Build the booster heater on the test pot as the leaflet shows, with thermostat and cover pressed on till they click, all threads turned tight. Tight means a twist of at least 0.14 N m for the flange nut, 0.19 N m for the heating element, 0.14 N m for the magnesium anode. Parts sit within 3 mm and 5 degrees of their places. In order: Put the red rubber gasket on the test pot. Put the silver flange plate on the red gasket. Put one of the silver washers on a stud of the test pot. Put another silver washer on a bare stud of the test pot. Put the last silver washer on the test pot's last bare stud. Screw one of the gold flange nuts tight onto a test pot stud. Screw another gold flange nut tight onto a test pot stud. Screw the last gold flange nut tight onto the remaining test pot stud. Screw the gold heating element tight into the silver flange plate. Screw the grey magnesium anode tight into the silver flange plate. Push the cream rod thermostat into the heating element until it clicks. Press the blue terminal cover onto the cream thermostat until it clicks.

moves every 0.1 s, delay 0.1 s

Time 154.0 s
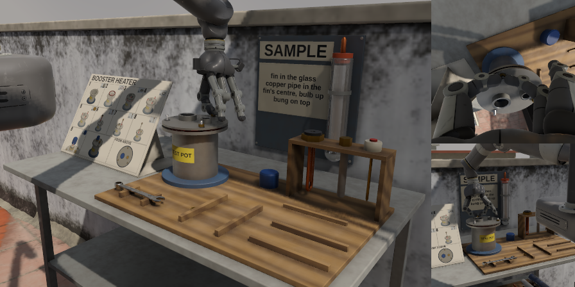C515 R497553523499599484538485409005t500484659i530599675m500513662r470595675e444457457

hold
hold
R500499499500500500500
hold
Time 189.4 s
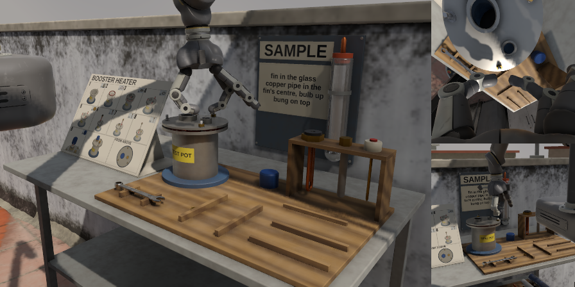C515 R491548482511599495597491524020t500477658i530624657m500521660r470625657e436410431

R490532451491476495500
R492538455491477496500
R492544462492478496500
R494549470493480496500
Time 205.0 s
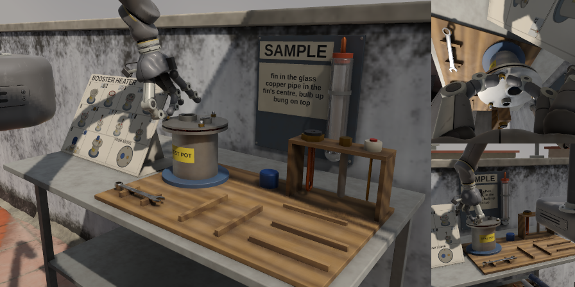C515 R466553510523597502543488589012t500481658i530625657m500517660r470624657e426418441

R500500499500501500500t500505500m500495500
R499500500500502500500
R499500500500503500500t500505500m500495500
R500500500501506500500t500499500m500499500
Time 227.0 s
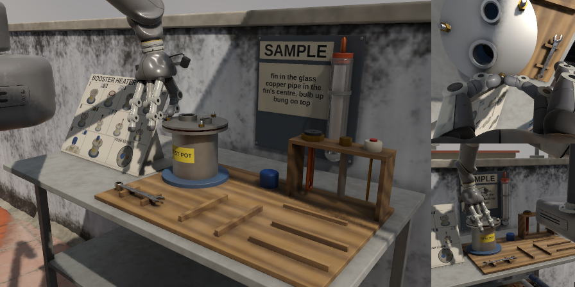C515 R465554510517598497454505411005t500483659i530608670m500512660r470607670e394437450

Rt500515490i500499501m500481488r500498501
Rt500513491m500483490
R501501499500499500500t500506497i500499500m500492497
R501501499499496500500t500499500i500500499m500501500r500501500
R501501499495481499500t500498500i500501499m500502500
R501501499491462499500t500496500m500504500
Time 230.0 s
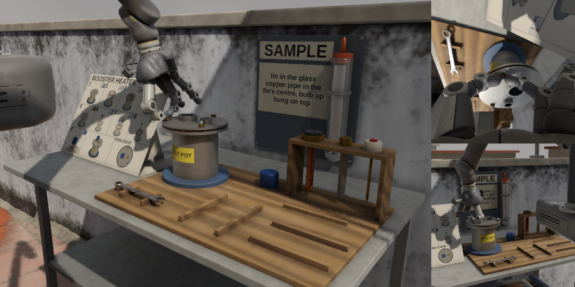C515 R466554510523597502548487587006t500484659i530621660m500513661r470624657e426419441

R500501500506538498500t500518487i500497503m500472478r500493506
R500501500509547498500t500521485i500494505m500467474r500492506
R500500500510549498500i500494505r500492506
R501500500511549498500t500522485i500493505m500465472r500492506
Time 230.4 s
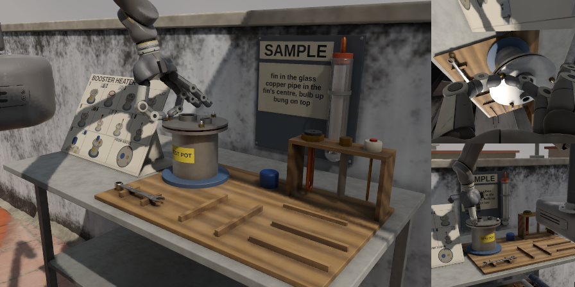C515 R466554510525597498590478538005t500484658i530615665m500513661r470616664e417422444

R501501500511549497500i500494504r500492505
R501501499511548497500i500495503r500492505
R501501499512548498500i500495503r500492505
R502501499512549498500i500494503r500492505
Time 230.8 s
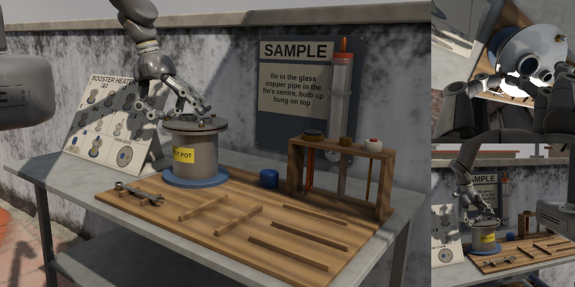C515 R465554510524597496589476462005t500485658i530607670m500513661r470606671e408426446

R502501499512549498500i500494503r500492505
R501501498511549498500i500494503r500493503
R501501498511549499500i500494503
R501501498512549500500
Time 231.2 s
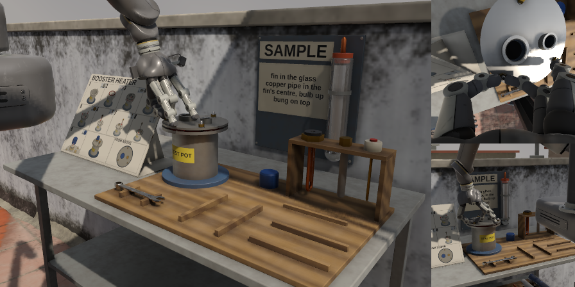C515 R465554510522597495537487408005t500484658i530600674m500513661r470597675e401431448

R501501498512548500500i500495502r500498501
R501502498511549501500
R501502499510548502500
R501502499506532501500
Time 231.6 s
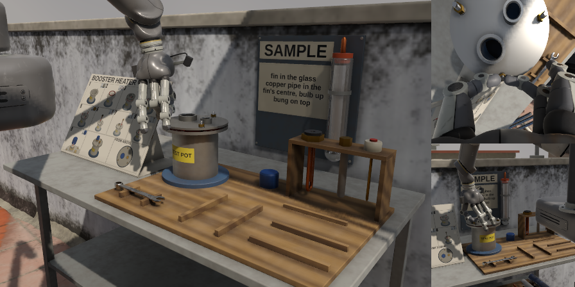C515 R465554510517599497464504407005t500484659i530595676m500512660r470595676e395435449

R501502499502512500500
hold
hold
R500500500500500500500
hold
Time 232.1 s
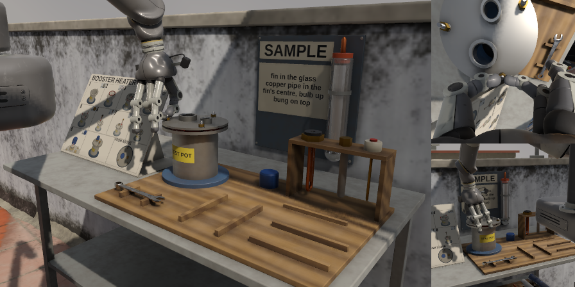C515 R465554510517599497454505412005t500484659i530595676m500512660r470595676e394436450

hold
hold
R501501499500498500500t500517488m500475482
R501502499499494500500t500505497m500492496
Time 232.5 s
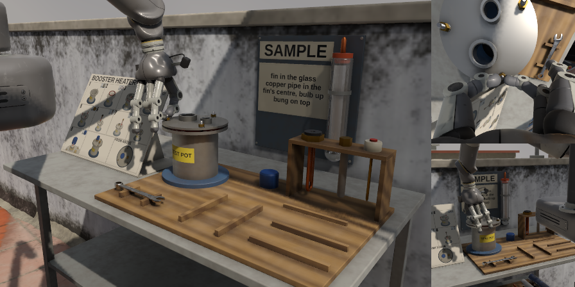C515 R465554510517599498454506411005t500484659i530595676m500512660r470595676e394436450

R501502499495477499500t500499500m500501500
R501502499491459498500t500497500m500502500
R501502499489451498500t500496500m500504500
R501501499488450499500t500495500m500504500
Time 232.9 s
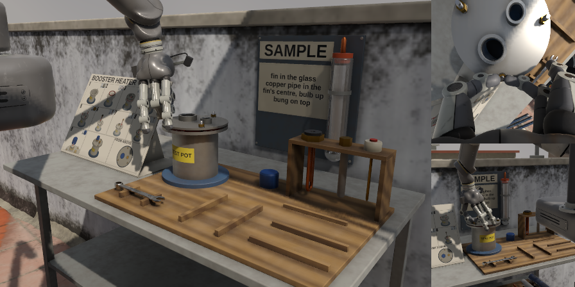C515 R466554509520598496505495400009t500481659i530595676m500513660r470595676e398433449

R501500499488450499500
R500500500488450500500
R500500500488451501500
R501500501488452501500t500499501
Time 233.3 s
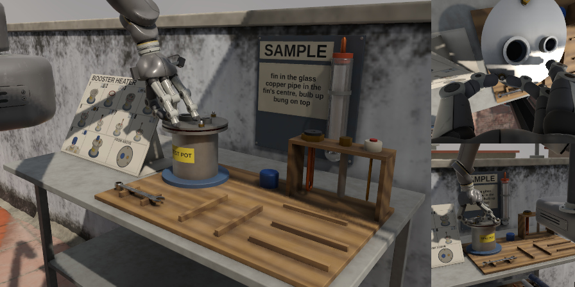C515 R466554509524597495572479434015t500478658i530595676m500516660r470595676e405428447

R501500501488452501500t500500501i500504498m500501500r500504498
R500500500488451502500
R500500500489451502500
R501500500490452502500t500500501
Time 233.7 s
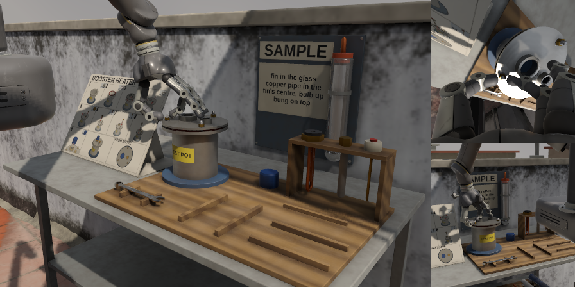C515 R466554510526597497597475506015t500479659i530598674m500517660r470598675e413424445

R500500500490452502500t500500501
R500500500489451502500
R500500500490451502500
R500500500492455502500
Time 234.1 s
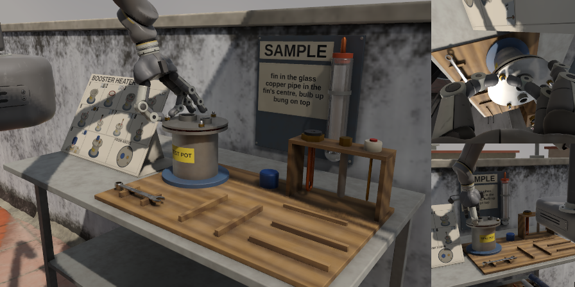C515 R466554510524597500565484574015t500479659i530599674m500517660r470598674e422420442

R500500500495472502500
hold
Rt500501499i500512494r500512493
Ri500513492r500514492
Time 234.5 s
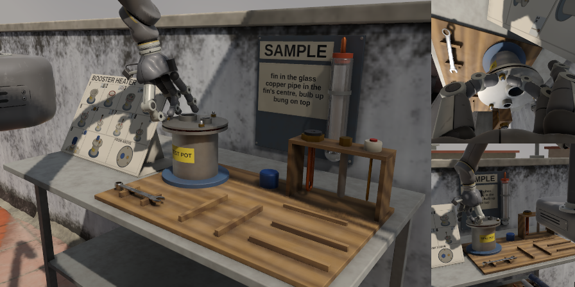C515 R466554510522597502544488589015t500479659i530602673m500517660r470601673e426419441

Rt500506499i500523484m500495500r500524484
Rt500506499
R500500500501501499500m500494499
R499500500501502499500t500499499m500494499
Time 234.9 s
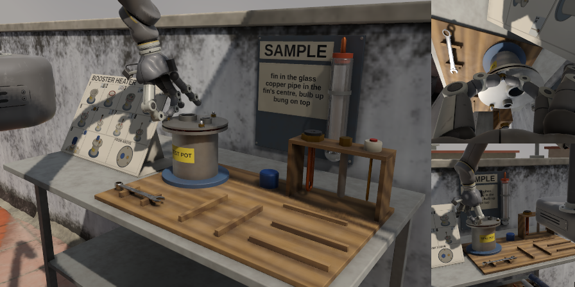C515 R466554510523597502545488588007t500483659i530624658m500513661r470623658e426419441

R500500500501506499500t500503498i500499500m500495497r500500499
R501501500504523499500i500498502m500494496r500499501
R500501499507540499500t500505498i500495504m500493496r500498501
R500500499509548498500t500505498i500494505m500492496r500499500
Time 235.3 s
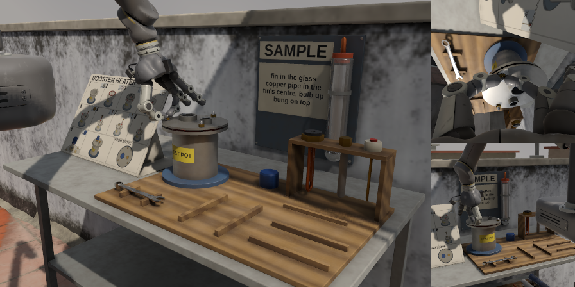C515 R466554510524597500572482567007t500483658i530622659m500513661r470621661e421420443

R501500499510549498500i500496503m500491495
R501500499511549498500t500505497i500496503m500490494r500496503
R501501499511549497500
R501501498512548497500t500506497i500497502m500489494r500496503
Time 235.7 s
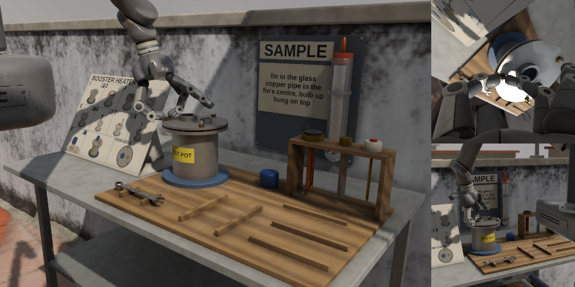C515 R466554510526597496597474496006t500483658i530616664m500513660r470617663e412424445

R500501498512548498500t500507497i500497502m500488494r500497503
R500501497512548499500
R499501498512548499500t500508496i500498501m500487493r500497502
R499501498512549499500i500498501r500499501
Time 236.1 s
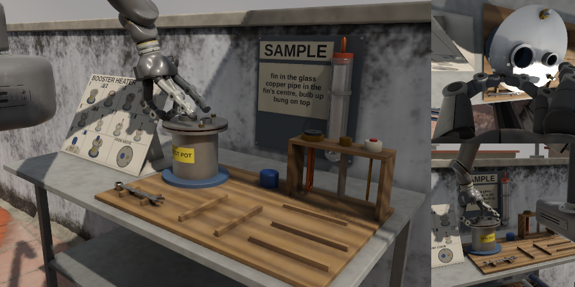C515 R466554510524597496566480427006t500483658i530613666m500512660r470614666e404428447

R499501498512549500500t500509495i500498501m500486492r500499500
R499501498511548500500i500499501r500498501
R499501499511548501500t500510494i500499501m500485491r500499501
R499501499511548502500i500498501r500498501
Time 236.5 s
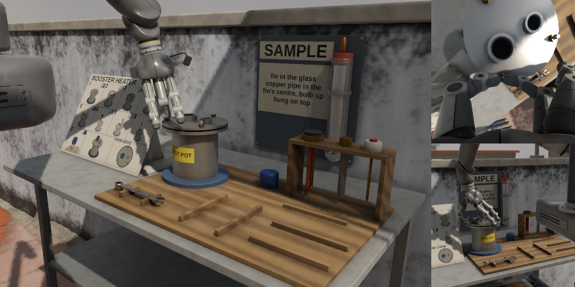C515 R466554509521598496497497400005t500483659i530612667m500512660r470613667e397433449

R499501499510545502500
R499501500506528501500t500512493i500498501m500484491r500499500
R500501500502509500500t500512492i500499501m500484490r500498501
hold
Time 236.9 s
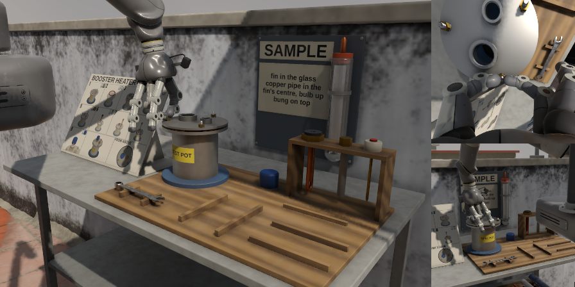C515 R465554509517598498455506411005t500483659i530609668m500511659r470610668e394436450

Rt500513492i500498502m500482490r500497502
Rt500510494i500499501m500486493r500499501
Rt500504498m500495498r500501500
R500501500499495500500t500499500i500501499m500501500r500501499
R500501500495479499500t500498500m500502500r500501499
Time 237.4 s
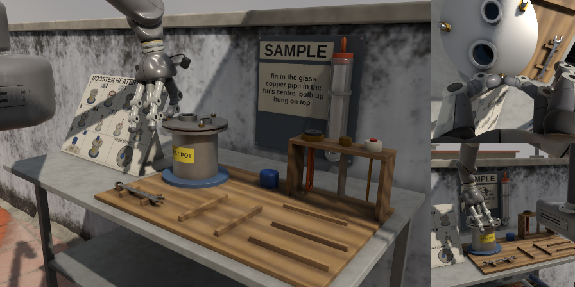C515 R465554509517598498457505410005t500483659i530608669m500511660r470609669e394436450

R500501500492463498500t500496500m500504500
R500501500490457498500
R500500499490457499500
R501499500490457499500i500502499r500502499
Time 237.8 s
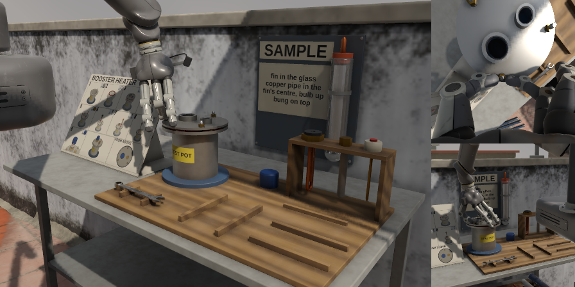C515 R465554509522597496517492402012t500479659i530609668m500515660r470610668e398432448

R501499500490460499500m500501500
R500500500494475500500
Rt500501500
R500500500
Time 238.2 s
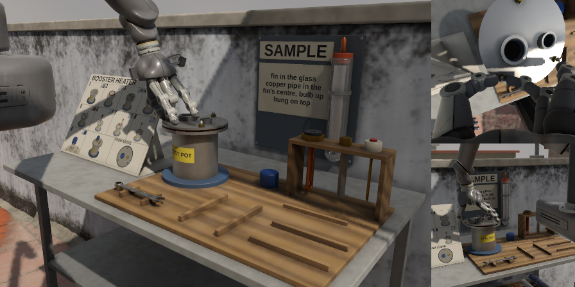C515 R466554509524597496553483417013t500479658i530611667m500516660r470612667e401430447

hold
Rt500505499i500513490m500496500r500513490
Rt500506499
R501499500499501500500t500505500m500496501
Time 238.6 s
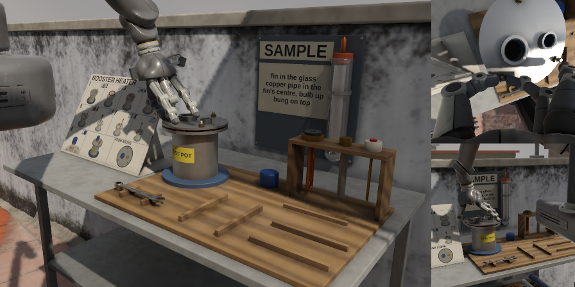C515 R466554510524597496552483416007t500483658i530621660m500513660r470622660e401430448

R501499500500502500500t500499500m500499500
R501500500502507500500t500504497i500499501m500492495r500499500
R500500499506526500500t500512492i500493505m500480487r500496503
R500500499510541500500t500520487i500493506m500471478r500493506
